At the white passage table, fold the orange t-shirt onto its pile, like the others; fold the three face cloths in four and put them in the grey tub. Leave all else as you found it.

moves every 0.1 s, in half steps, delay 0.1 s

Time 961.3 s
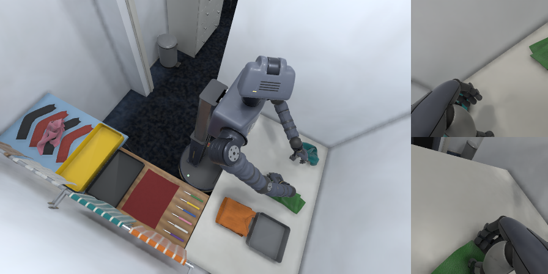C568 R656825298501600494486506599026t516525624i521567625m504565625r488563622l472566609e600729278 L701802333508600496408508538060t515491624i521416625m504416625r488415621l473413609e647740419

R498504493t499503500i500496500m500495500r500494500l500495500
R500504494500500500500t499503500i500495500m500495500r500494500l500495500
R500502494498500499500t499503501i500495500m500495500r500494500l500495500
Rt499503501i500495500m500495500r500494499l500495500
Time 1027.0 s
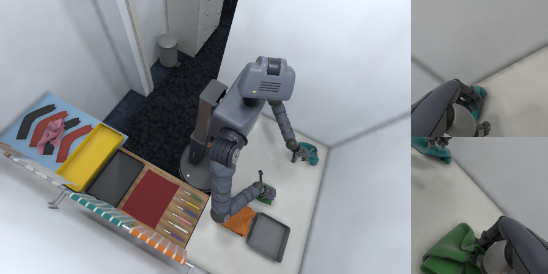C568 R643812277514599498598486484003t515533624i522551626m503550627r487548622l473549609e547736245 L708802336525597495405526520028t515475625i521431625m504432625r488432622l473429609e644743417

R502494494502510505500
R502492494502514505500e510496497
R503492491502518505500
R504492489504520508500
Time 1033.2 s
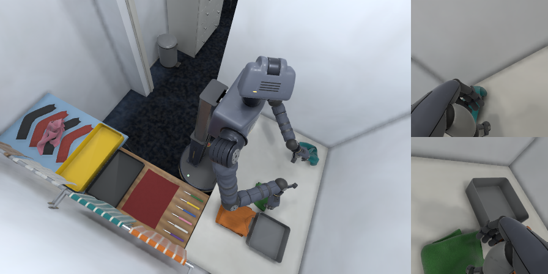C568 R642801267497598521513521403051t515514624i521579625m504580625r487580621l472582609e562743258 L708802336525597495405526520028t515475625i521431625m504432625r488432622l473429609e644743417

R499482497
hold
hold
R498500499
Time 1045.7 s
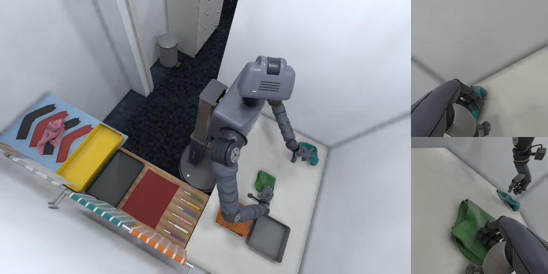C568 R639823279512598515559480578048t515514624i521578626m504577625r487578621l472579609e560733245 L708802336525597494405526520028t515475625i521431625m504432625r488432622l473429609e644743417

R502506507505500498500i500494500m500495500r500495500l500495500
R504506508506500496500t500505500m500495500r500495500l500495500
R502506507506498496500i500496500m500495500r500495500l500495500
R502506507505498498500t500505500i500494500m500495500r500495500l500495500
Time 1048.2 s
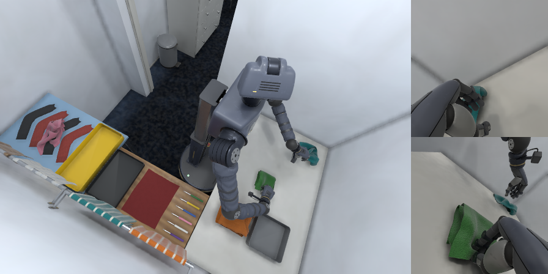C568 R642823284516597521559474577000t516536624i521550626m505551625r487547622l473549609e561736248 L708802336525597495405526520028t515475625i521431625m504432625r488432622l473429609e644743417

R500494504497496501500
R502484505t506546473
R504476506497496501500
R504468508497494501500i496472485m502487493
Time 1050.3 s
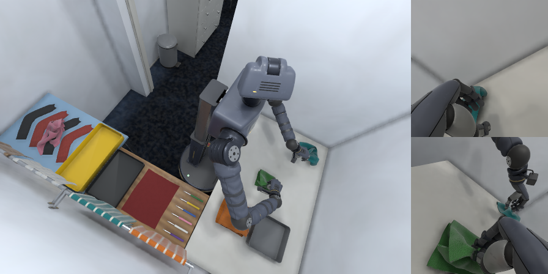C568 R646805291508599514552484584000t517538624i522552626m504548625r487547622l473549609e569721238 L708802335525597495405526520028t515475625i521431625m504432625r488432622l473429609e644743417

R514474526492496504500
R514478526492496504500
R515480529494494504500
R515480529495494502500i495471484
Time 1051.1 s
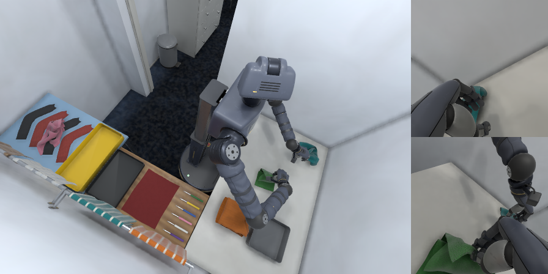C568 R653796303503600505546495589000t517538624i522552626m504548625r487547622l473549609e584712241 L708802336525597495405526520028t515475625i521431625m504432625r488432622l473429609e644743417

R516488532495496502500e535486519
R515492533495494502500e534490523
R517496534
R515502533499496502500
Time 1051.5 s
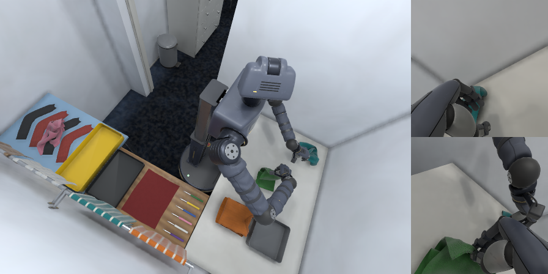C568 R656793310501600501543499590000t517538624i522552626m504548625r487547622l473549609e592709245 L708802336525597495405526520028t515475625i521431625m504432625r488432622l473429609e644743417

R516506532499496502500
R514508531
R511510528500498500500
R511512523
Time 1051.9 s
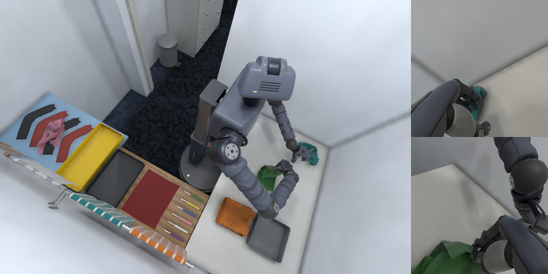C568 R660795317500600500541500591000t517538624i522552626m504548625r487547622l473549609e597711251 L708802336525597495405526520028t515475625i521431625m504432625r488432622l473429609e644743417

R506512517501498498500
R504508512
R502504505
hold
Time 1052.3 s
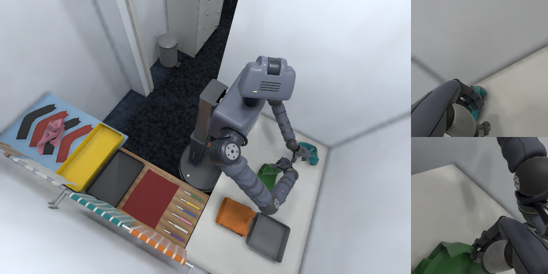C568 R661797321500600501540499592000t517538624i522552626m504548625r487547622l473549609e598713255 L708802336525597495405526520028t515475625i521431625m504432625r488432622l473429609e644743417

hold
hold
hold
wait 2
R498498495
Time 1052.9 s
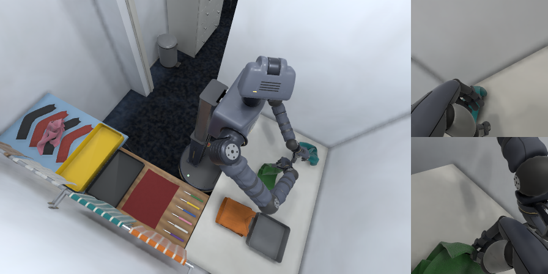C568 R662797321500600501540499592000t517538624i522552626m504548625r487547622l473549609e598713255 L708802336525597495405526520028t515475625i521431625m504432625r488432622l473429609e644743417

R494496487502500501500
R491494479504500500500
R488494474505500498500
R485496471508500496500e472502473
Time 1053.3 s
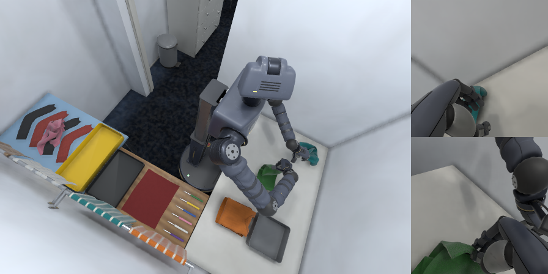C568 R660796318501600503540497592000t517538624i522552626m504548625r487547622l473549609e596714253 L708802336525597494405526520028t515475625i521431625m504432625r488432622l473429609e644743417

R483498466508502496500
R482498463508502496500
R483500464510502495500
R483506466510502495500
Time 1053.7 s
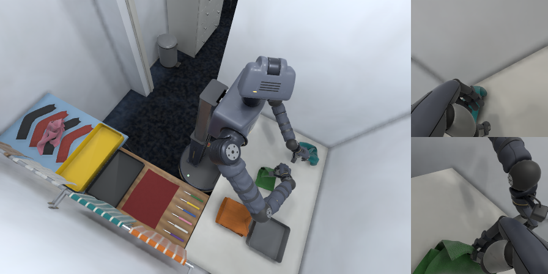C568 R657796311504600509541490591000t517538624i522552626m504548625r487547622l473549609e589715246 L708802336525597495405526520028t515475625i521431625m504432625r488432622l473429609e644743417

R482514468510500495500
R484518468510500495500
R485522471510502495500
R487526472510502497500
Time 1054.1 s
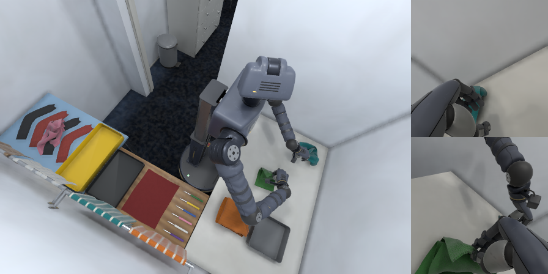C568 R653799304508598517541481589000t517538624i522552626m504548625r487547622l473549609e580720243 L708802336525597495405526520028t515475625i521431625m504432625r488432622l473429609e644743417

R486528474508500496500i495470484
R486528474508500495500
R488528474510502495500
R488528474510502497500
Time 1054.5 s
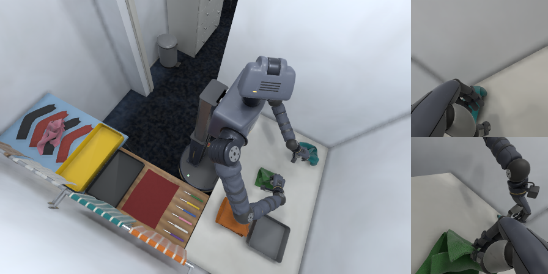C568 R651805298511597524541474587000t517538624i522552626m504548625r487547622l473549609e573727244 L708802336525597495405526520028t515475625i521431625m504432625r488432622l473429609e644743417

R487528476508500496500e488516508
R487528478506500496500
R489528479506500496500
R490528481508500496500
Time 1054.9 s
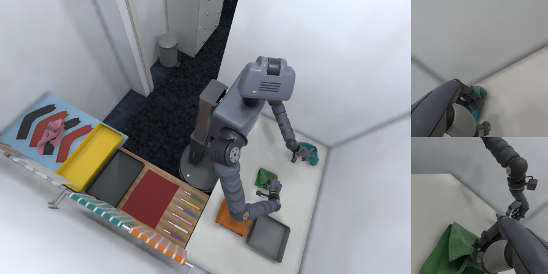C568 R648811293514595529540467585000t517538624i522552626m504548625r487547622l473549609e569731247 L708802336525597495405526520028t515475625i521431625m504432625r488432622l473429609e644743417

R493524485507500498500
R496518488504500500500
R496514492503500499500
hold
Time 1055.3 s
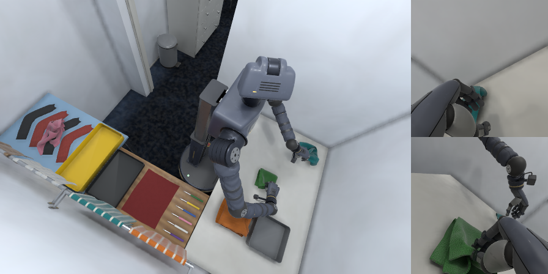C568 R647816290516593534540463584000t517538624i522552626m504548625r487547622l473549609e569735250 L708802336525597495405526520028t515475625i521431625m504432625r488432622l473429609e644743417

R498502499
hold
hold
R501496503
R504492506498498499500
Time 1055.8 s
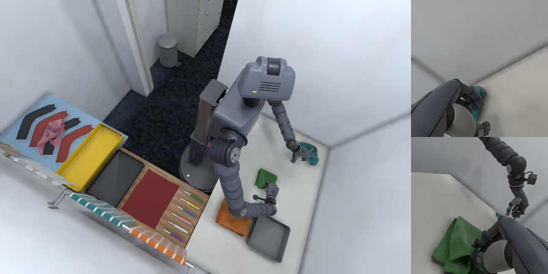C568 R647816290516593534540463584000t517538624i522552626m504548625r487547622l473549609e569736251 L708802336525597495405526520028t515475625i521431625m504432625r488432622l473429609e644743417

R507488509497498501500
R508486514497498501500
R509482516495498502500
R511480517495498502500
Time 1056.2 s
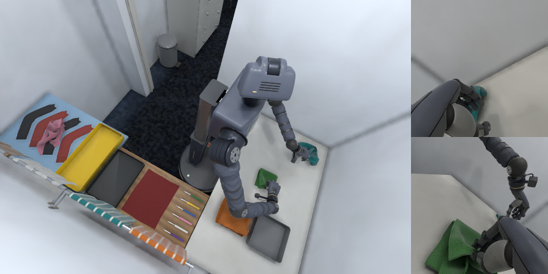C568 R648814292515594532539465585000t517538624i522552626m504548625r487547622l473549609e569734250 L708802336525597495405526520028t515475625i521431625m504432625r488432622l473429609e644743417

R514478520495498502500
R513480522495498502500
R514480520495498502500
R512480519495498502500
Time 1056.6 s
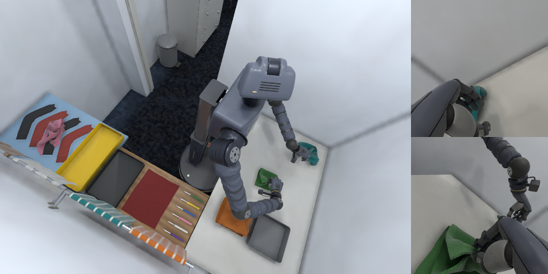C568 R651809296512595528538469587000t517538624i522552626m504548625r487547622l473549609e572732248 L708802336525597495405526520028t515475625i521431625m504432625r488432622l473429609e644743417

R511480521493498502500e521478491
R513480522495496502500
R516482521495496502500
R514484520495496502500
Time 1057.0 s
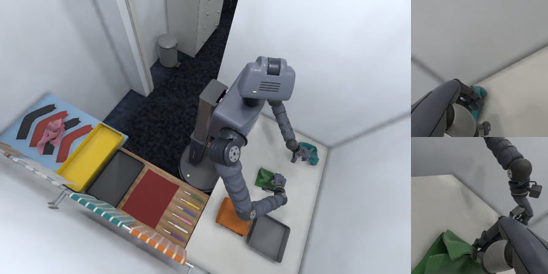C568 R654805301510596524537474589000t517538624i522552626m504548625r487547622l473549609e576728247 L708802336525597495405526520028t515475625i521431625m504432625r488432622l473429609e644743417

R512484519495496502500
R511486517495496502500
R510492514495496502500t505544473
R507494509
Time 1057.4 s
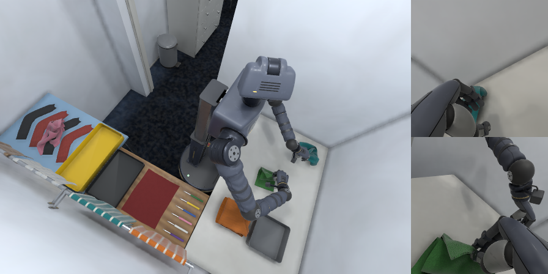C568 R656802305508598521534478591000t517538624i522552626m504547625r487547622l473549609e581725248 L708802336525597495405526520028t515475625i521431625m504432625r488432622l473429609e644743417

hold
R499500502
hold
hold
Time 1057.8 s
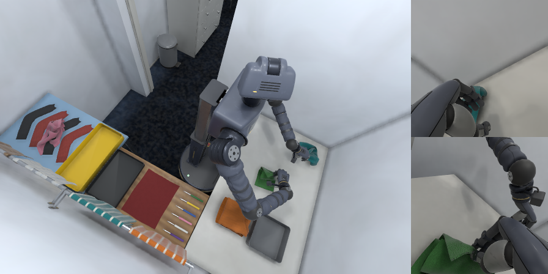C568 R657801306507598520534479592000t517538624i522552626m504547625r487547622l473549609e582724249 L708802336525597495405526520028t515475625i521431625m504432625r488432622l473429609e644743417

hold
hold
hold
hold
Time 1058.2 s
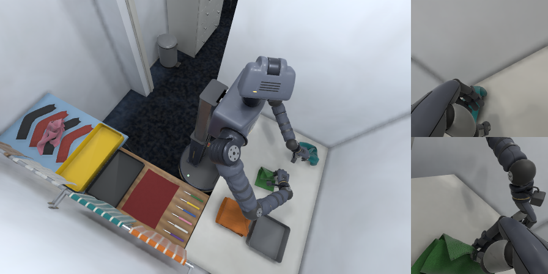C568 R657802306507598520534479592000t517538624i522552626m504547625r487547622l473549609e582724249 L708802336525597495405526520028t515475625i521431625m504432625r488432622l473429609e644743417

hold
R499502497
R496504492503500499500
R493506489505500498500
R492510486505500498500
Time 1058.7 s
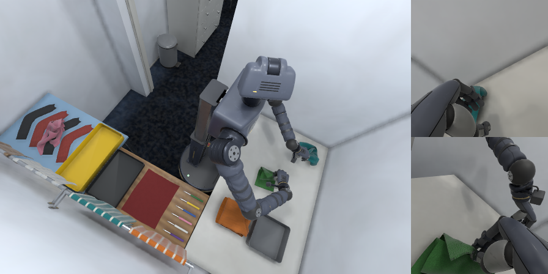C568 R656802305508597521534477591000t517538624i522552626m504548625r487547622l473549609e582725249 L708802336525597494405526520028t515475625i521431625m504432625r488432622l473429609e644743417

R491514484505502498500
R492514482508502496500
R490514481508502496500
R491514479508502496500
